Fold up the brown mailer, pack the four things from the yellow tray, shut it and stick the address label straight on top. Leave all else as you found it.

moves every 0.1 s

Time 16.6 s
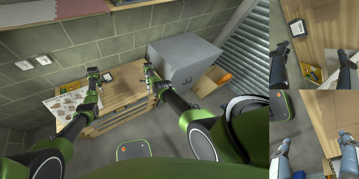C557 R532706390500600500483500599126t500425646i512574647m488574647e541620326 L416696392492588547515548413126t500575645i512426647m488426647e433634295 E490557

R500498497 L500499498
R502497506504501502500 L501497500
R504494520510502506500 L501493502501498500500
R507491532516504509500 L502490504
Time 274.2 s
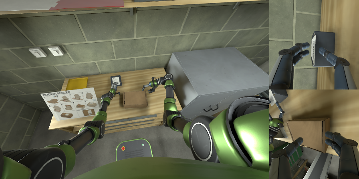C557 R529696372450587497586550505060t500461645i512538646m488538646e559650290 L449714403521510597498599490025t500522646i512479646m488480646e442650274 E491557

R500499499
hold
Lt500495500i500504500m500503500
Lt500494500i500505500m500504500
Lt500494500m500504500
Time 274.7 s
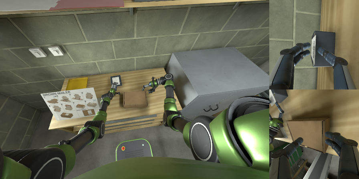C557 R529696372450587497586550505060t500461645i512538646m488538646e559650290 L449714403521510597498599490018t500517646i512483646m488482646e441650274 E491557

Lt500494500i500505500m500504500
Lt500494500i500505500m500504500
Lt500494500i500505500m500504500
Lt500494500i500505500m500504500
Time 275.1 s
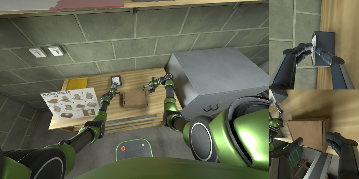C557 R529696372450587497586550505060t500461645i512538646m488538646e559650290 L449714403521510597498599490006t500510646i512488647m488487646e441650274 E491557

Lt500494500i500505500m500504500
Li500505500m500504500
Li500505500m500505500
Li500500499m500505500
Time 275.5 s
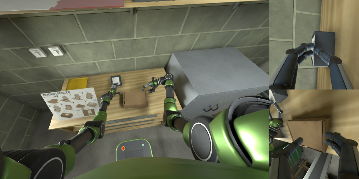C557 R529696372450587497586550505060t500461645i512538646m488538646e559650290 L449714403521510597498599490000t500507646i512492647m488491647e441650274 E491557

Lt500499499i500499499m500505500
Lt500492496i500506497m500503498
Lt500481490i500515494m500512494
Lt500472483i500523490m500520489
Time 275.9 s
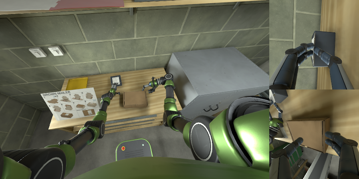C557 R529696372450587497586550505060t500461645i512538646m488538646e559650290 L449714403521510597498599490000t500505645i512492646m488493646e441650274 E491557

Lt500471481i500524488m500522488
hold
Li500524487
hold
hold
Lt500473482
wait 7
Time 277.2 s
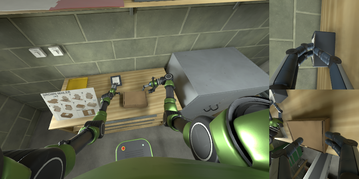C557 R529696372450587497586550505060t500461645i512538646m488538646e559650289 L449714403521510597498599490000t500504645i512493646m488493646e441650274 E491557

L501495493
L502491487
L504488481
L504486480
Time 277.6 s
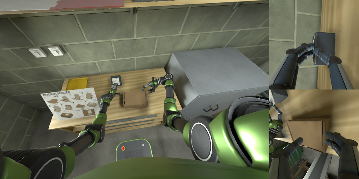C557 R529696372450587497586550505060t500461645i512538646m488538646e559650289 L450712400521510597498599490000t500504645i512493646m488493646e442652270 E491557

L504486480
L504486481
L504487481
L504487481
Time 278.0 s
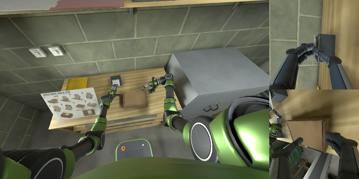C557 R529696373450587497586550505060t500461645i512538646m488538646e559650290 L451708394521511597498599490000t500504645i512493646m488493646e443655261 E491557

L504486480
L504484480501500500500
L504474477
L505463473t500474483
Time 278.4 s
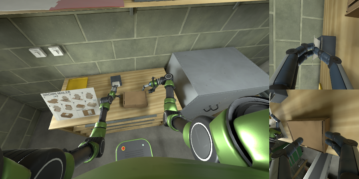C557 R529696373450587497586550505060t500461645i512538646m488538646e559650290 L452702388521510597498599490000t500504645i512493646m488493646e443657253 E491557

L507453470
L512451467
L520455464499501500500
L528463463498502499500
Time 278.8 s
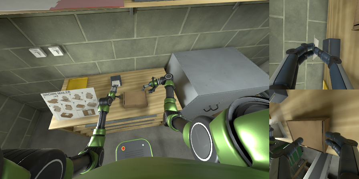C557 R529696373450587497586550505060t500461645i512538646m488538646e559650290 L456688378521511597498599489000t500504645i512493646m488493646e444658240 E491557

L538474463497504499500
L544484465496504499500
L550495467496505499500i500525486m500522487
L552502470496505499500
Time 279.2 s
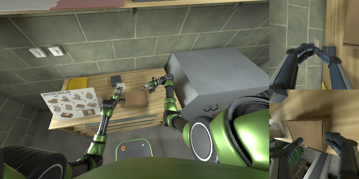C557 R529696373450587497586550505060t500461645i512538646m488538646e559650290 L470683367525515596498599485000t500504645i512493646m488493646e443659232 E491557

L553509472495506499500
L553513474495506499500
L554516475495506499500
L553518476495505500500
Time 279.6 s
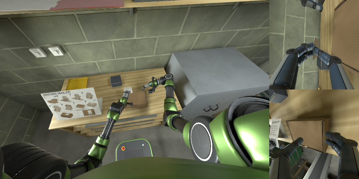C557 R529696373450587497586550505060t500461645i512538646m488538646e559650290 L487687359531520593498598480000t500504645i512493646m488493646e442658229 E491557

L550518478495505500500
L543516481495505499500
L530511487
hold
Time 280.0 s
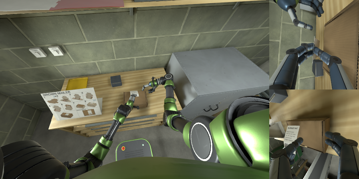C557 R529696373450587497586550505060t500461645i512538646m488538646e559650290 L500692354535524591498597475000t500504645i512493646m488493646e441658231 E491557

hold
hold
hold
hold
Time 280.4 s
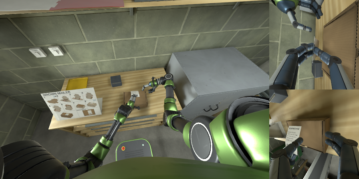C557 R529696373450587497586550505060t500461645i512538646m488538646e559650290 L501692354535524590498597475000t500504645i512493646m488493646e442658231 E491557

L500500498500500496500t500475484m500522488
L500501497501499493500
L500507497
L500513498
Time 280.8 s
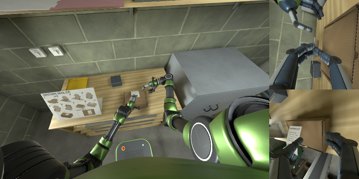C557 R529696373450587497586550505060t500461645i512538646m488538646e559650290 L501693353536522591503597475000t500504645i512493646m488493646e441658230 E491557

L500517498500500498500
L499519499
L499517498496501499500
R497499499 L499514497492501499500
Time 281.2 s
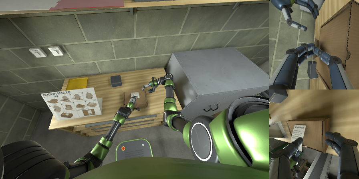C557 R529696373450587497586550505060t500461645i512538646m488538646e559650290 L501699353537523590504596474000t500504645i512493646m488493646e441658230 E491557

R485499499 L500510496489501499500
R470499498 L500508495487501499500
R458499497 L500507496487501499500
R452500497 L500507496486501499500
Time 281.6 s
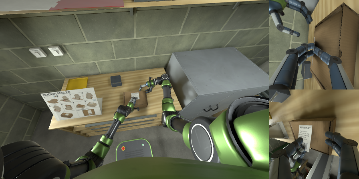C557 R520696373450587497587550506060t500461645i512538646m488538646e556650289 L501703352538535586505592461000t500504645i512493646m488493646e442659232 E491557

R451502496 L499508496486501499500
R451505496 L500507496487501500500
R452508495 L500505497490501500500t500475485i500525485
R453511494
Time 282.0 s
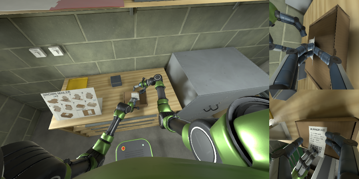C557 R505698372450587496587550506060t500461645i512538646m488538646e552651288 L502705351539545580505586449000t500504645i512493646m488493646e444659236 E491557

R458512493
R465513493
R477516495
R487520496
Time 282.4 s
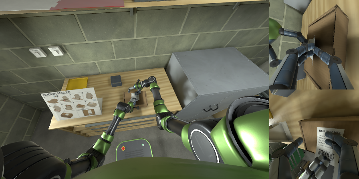C557 R495702370450587496587550505060t500461645i512538646m488538646e548651288 L502705351539547580505585448000t500504645i512494646m488493646e445659236 E491557

R495521498
R499519499
R500514499
R499512498i500504501
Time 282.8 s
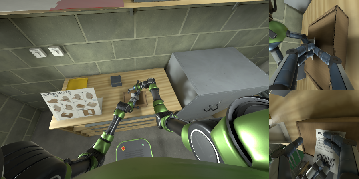C557 R494706371451587497587549506054t500461645i512532645m488533645e548651289 L501705352539546580505585448000t500504645i512494646m488493646e444659237 E491557

Ri500507502m500506502
Ri500509503m500508503
Ri500511503m500510503
Ri500513503m500511503
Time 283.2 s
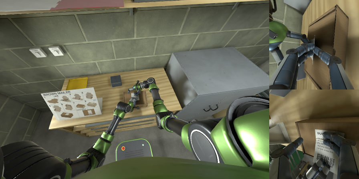C557 R494706371451587497587549506054t500461645i512531645m488532645e548651290 L501705352539546580505585448000t500504645i512493646m488493646e444659238 E491557

Ri500514503m500512503 L500499499t500487493i500514493m500512494
Ri500515503m500513503 L500498500t500499500i500501500m500501500
Ri500516503m500514503 L500496501t500501500i500499500m500499500
Ri500517503m500515503 L500496502t500502500i500497500m500497500
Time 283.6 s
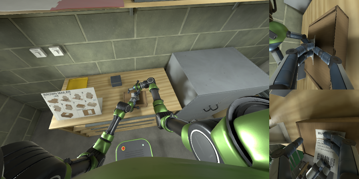C557 R494706371451587498587549506055t500461645i512533646m488533646e548651290 L501705352539546580505585448000t500506646i512492647m488492646e444659238 E491557

Ri500518503m500516503 L500495502t500503499i500496499m500496499
R499511498i500519502m500516502 L500496502t500510500i500492500m500492500
Ri500520502m500517502 L500496502t500516499i500489500m500489500
Ri500521502m500518502 L500496502t500516499m500492501
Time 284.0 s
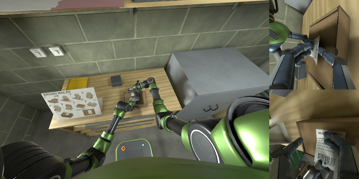C557 R494705371451587498587549506056t500461645i512533646m488534646e548651290 L501704353539546580505585448019t500519645i512483646m488483646e445659239 E491557

L500495503t500512499
Ri500522502m500519502 L500495502
Ri500523501m500519501 L500496499m500499500
Ri500523501m500520501 L500498495t500499500
